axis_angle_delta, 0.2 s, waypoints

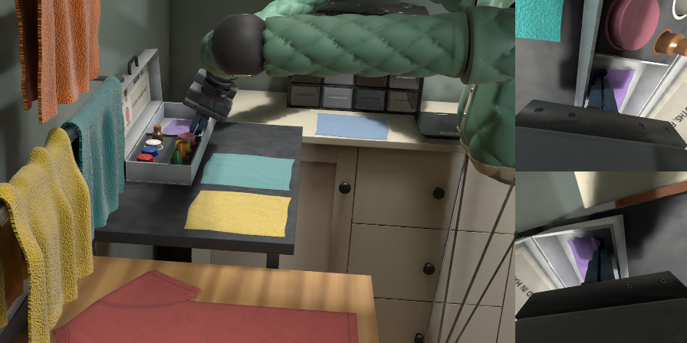R 791 -383 26, 40 1 -92, -92 -2 -40, 2. L 788 -242 24, 39 1 -92, 92 1 39, 2. Base. Camera 476 1702 708, 7 -93 -37, -100 -9 4

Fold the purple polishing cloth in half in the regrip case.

right position: 2.2 -0.1 3.0; rotation: -0.04 -1.00 -0.05 4.7; gripper: 0.3
left position: 2.2 0.0 3.1; rotation: -0.02 -1.00 0.00 4.4; gripper: 0.3
